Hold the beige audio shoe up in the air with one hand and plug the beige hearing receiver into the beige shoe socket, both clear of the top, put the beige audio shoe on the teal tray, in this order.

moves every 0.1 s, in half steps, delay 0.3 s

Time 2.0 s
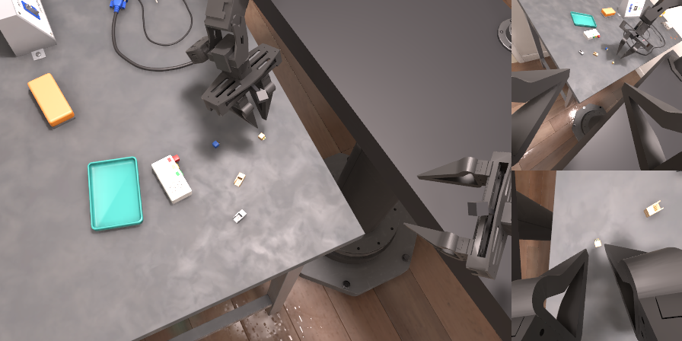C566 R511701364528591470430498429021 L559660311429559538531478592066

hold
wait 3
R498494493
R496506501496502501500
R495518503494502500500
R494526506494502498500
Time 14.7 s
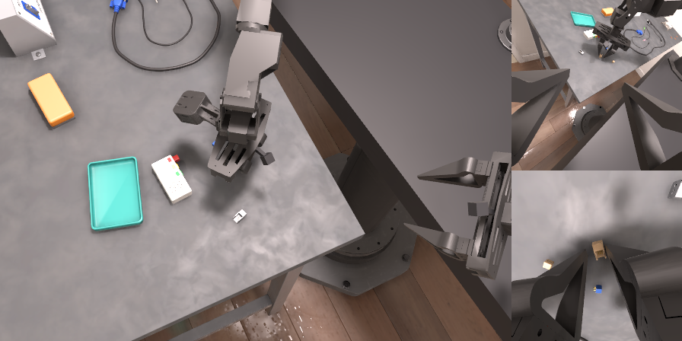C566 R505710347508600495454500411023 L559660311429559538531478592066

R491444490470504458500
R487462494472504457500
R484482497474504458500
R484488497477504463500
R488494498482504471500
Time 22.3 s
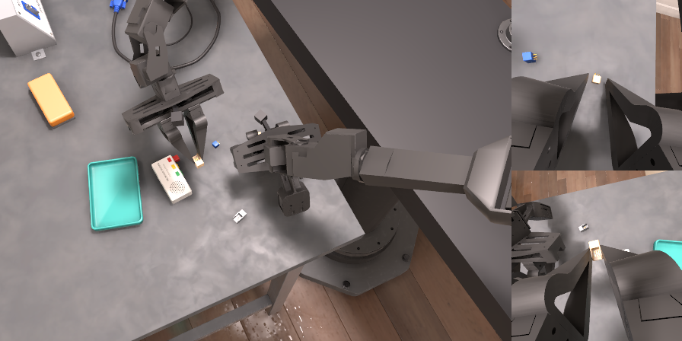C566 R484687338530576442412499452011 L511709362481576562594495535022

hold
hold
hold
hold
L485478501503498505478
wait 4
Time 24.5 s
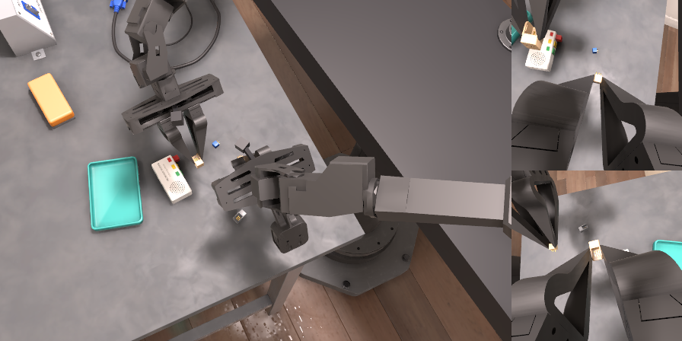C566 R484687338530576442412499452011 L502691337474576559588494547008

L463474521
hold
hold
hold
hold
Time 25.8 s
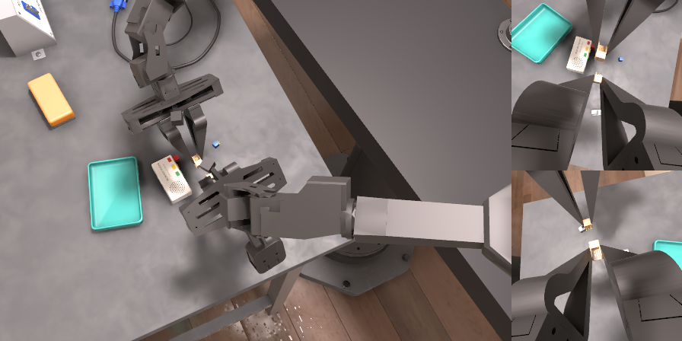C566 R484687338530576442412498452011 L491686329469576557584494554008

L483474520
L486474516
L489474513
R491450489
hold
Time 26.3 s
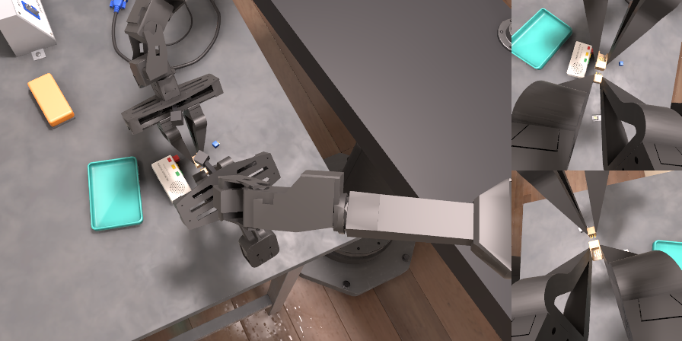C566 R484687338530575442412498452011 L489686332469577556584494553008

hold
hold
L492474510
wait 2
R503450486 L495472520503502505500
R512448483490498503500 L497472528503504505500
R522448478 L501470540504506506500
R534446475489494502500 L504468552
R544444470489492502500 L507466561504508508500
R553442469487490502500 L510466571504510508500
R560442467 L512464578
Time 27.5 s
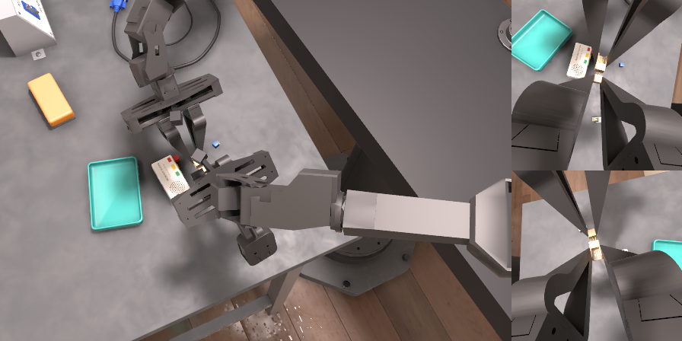C566 R484687338530576442412499453011 L488687332470577557585494553008

R560442465487490502500 L512466578506512508500
R541444472487492502500 L507468561506508508500
R520446477489496502500 L500470538504504506500
R497448484489502502500 L495472515504502506500
R482450492489504502500 L490474499503498505500
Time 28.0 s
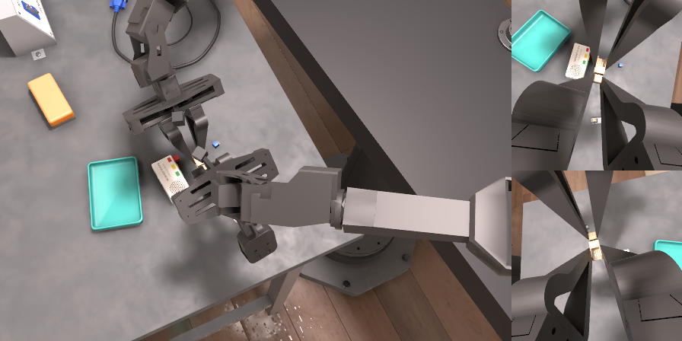C566 R485687338530576442412499452011 L489686333470577556585495553008

R482450490 L492474499
R489450488 L494474506503500505500
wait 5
L495474509503502505521
hold
hold
R493452489490500503500
hold
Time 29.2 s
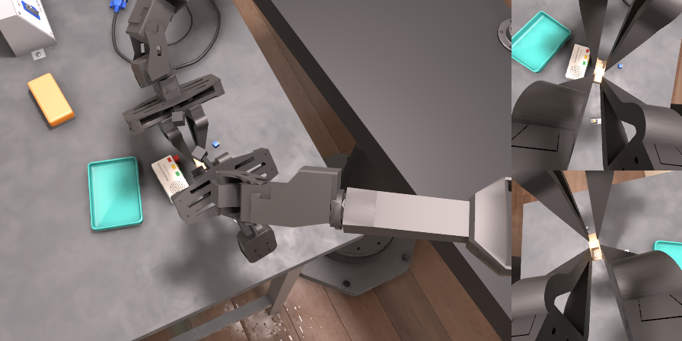C566 R485686338530576442412498452011 L488686333470577557585494553008

hold
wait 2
L503454486501500509500
R491452489 L514436465502500511500
L527422438
R487456489490502505500 L531406415
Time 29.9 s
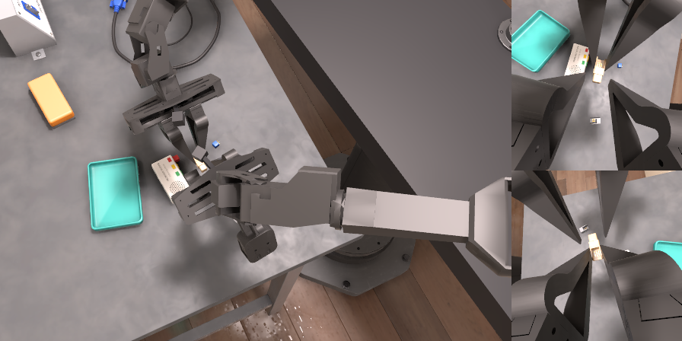C566 R485686338530576442412499452011 L489686333470577557585494553029

R464472488492512504500 L531414415502496511500
R437492485493522502500 L529430434
R404508484495536503500 L521442463
R381520483496544501500
R369522483495550503500
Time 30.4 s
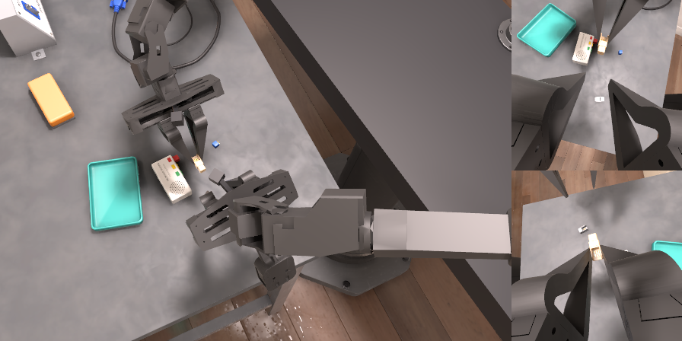C566 R484686338529575441411498454011 L495681321469576557585495553029

R367520482493550502500
R369526481492550504500
R377530482492550504500
R398528482492542504500
R425520483492532504500
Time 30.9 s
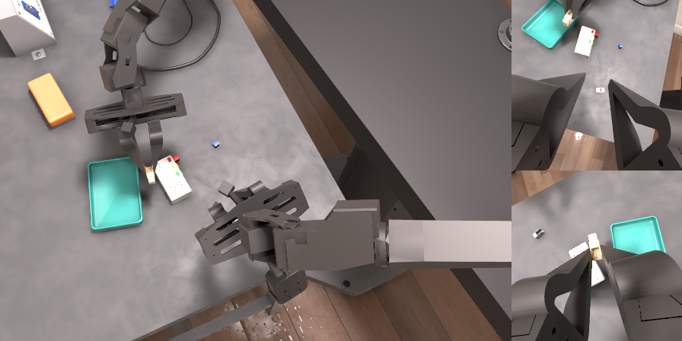C566 R465694337513576436402499479011 L498680318469576557585494553029

R453504484494520504500
hold
hold
R487472487
hold
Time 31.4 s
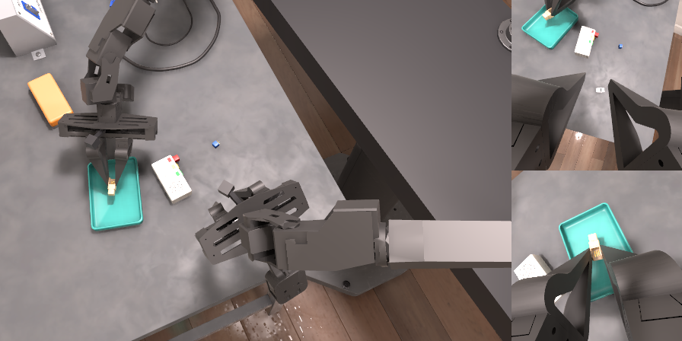C566 R448705336495576435400499506011 L498680318469576557585494553029

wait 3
R487478487
R487484489
R487492489
R485494489
R485494489
R485490489492500504500
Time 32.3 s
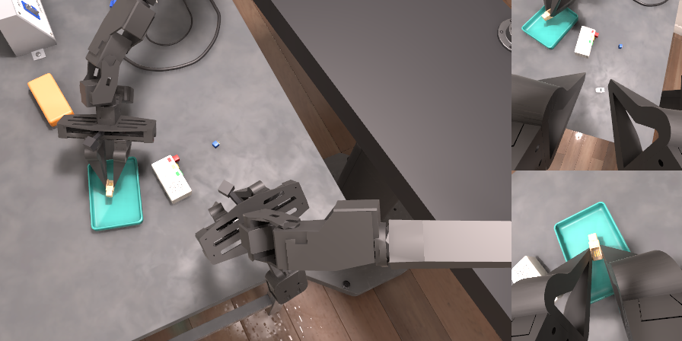C566 R447706335495576435400499507011 L498680318469576557585494553029

hold
hold
hold
hold
R487472489494502504515
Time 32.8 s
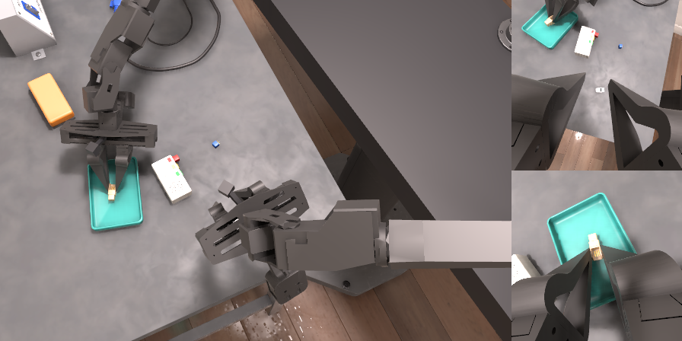C566 R447710335495575435400499506011 L498680318469576557585494553029

hold
hold
hold
R490456492
R491428497
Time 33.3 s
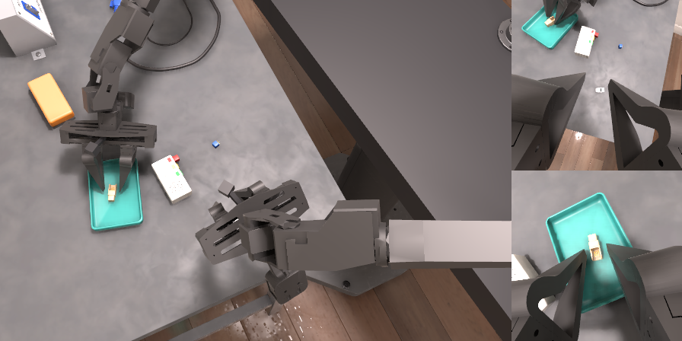C566 R447710335495575434400499507026 L498680318469576557585494553029

R492400506492502504500
R492372516
R492358525
R491362533
R492374535
R494390532
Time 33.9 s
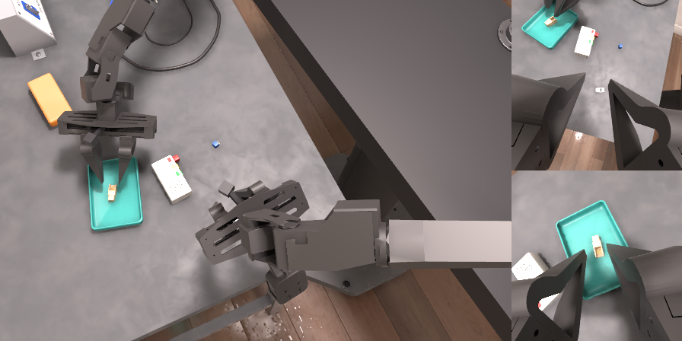C566 R447702337495576435400499507026 L498680318469576557585494553029

R495410521
R496432511
hold
hold
hold
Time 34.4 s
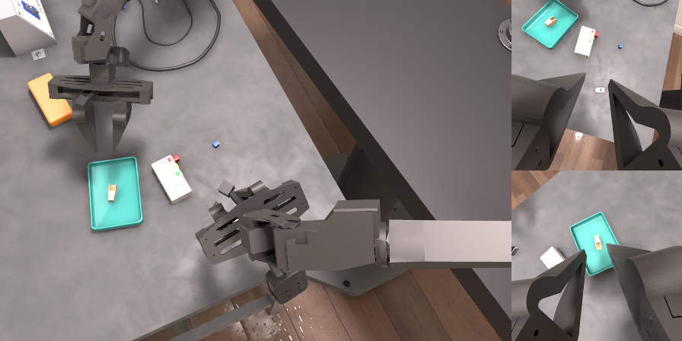C566 R447689344494575434400499507026 L498680318469576557585494553029

R492452497
hold
hold
hold
hold
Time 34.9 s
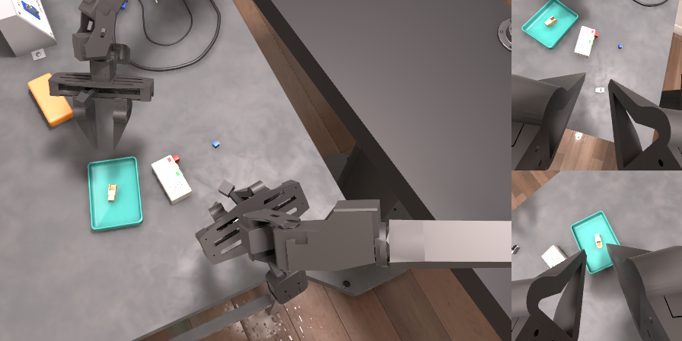C566 R448688344495575435400499507026 L498680318469576557585494553029

L494456500
hold
hold
hold
hold
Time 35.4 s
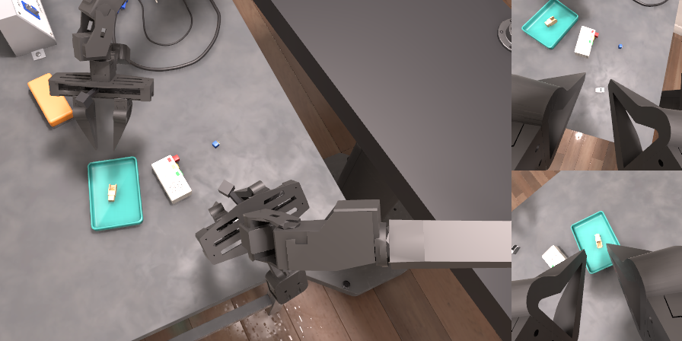C566 R448688344495575435400499507026 L498680318469576557585494553029

done
